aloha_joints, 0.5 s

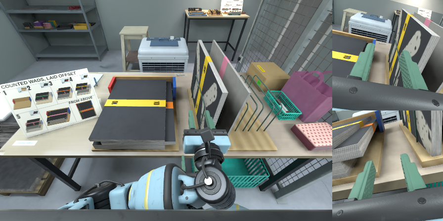R joints 30 26 -83 91 -72 -75 -69, 415 -101 64, 100 0 0, 0 -100 -1, 40. L joints 44 -8 -75 108 -56 -92 -120, 414 -101 354, 100 0 0, 0 -100 0, 40. Torso joints 506. Base. Head 0 45. Camera 109 2 675, 71 0 -70, 0 -100 0
[0.767, -0.136, -1.314, 1.887, -0.973, -1.606, -2.090, 0.36, 0.521, 0.446, -1.453, 1.596, -1.248, -1.317, -1.196, 0.36, 0.506, 0.000, 0.000, 0.000, 0.001, 0.780]

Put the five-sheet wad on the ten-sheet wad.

[0.768, -0.138, -1.314, 1.884, -0.973, -1.606, -2.090, 0.36, 0.521, 0.447, -1.453, 1.595, -1.248, -1.316, -1.194, 0.36, 0.506, 0.017, -0.079, 0.000, -0.001, 0.780]
